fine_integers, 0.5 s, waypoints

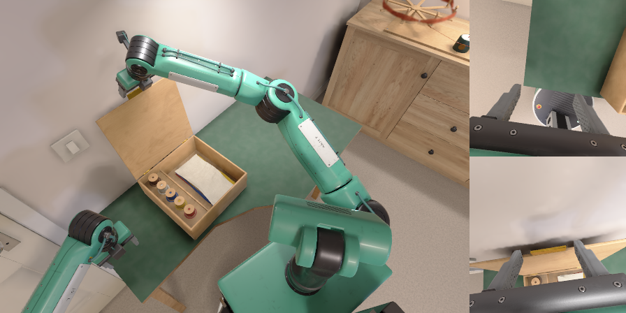R 770 74 456, 58 15 -80, 25 -97 0, 78. L 414 344 203, 1 1 -100, 24 -97 0, 80. Base. Camera 29 182 1019, 48 -31 -82, -57 -82 -2
76957,7429,45561,-28863,-3662,-9609,7842,41419,34404,20335,-31121,-3864,-117,7989,0,0,0

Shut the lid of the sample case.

78393,7804,43249,-28881,-3666,-9549,7835,41420,34391,20339,-31125,-3862,-119,7989,-1,3,2
